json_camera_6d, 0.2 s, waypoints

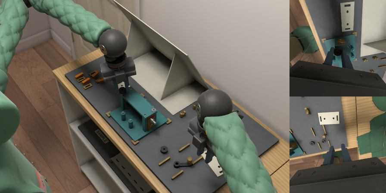R 171 168 1023, 1 69 73, 62 57 -55, 23. L -80 -27 1264, 9 67 74, 97 -24 10, 24. Camera 1033, -1 -68 -73
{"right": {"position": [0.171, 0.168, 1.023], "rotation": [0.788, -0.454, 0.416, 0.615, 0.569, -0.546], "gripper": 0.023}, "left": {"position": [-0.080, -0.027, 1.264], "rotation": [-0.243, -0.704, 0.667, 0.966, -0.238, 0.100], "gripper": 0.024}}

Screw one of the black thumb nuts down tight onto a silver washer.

{"right": {"position": [0.172, 0.168, 1.023], "rotation": [0.788, -0.453, 0.416, 0.615, 0.568, -0.547], "gripper": 0.023}, "left": {"position": [-0.079, -0.026, 1.266], "rotation": [-0.252, -0.702, 0.667, 0.967, -0.201, 0.154], "gripper": 0.000}}
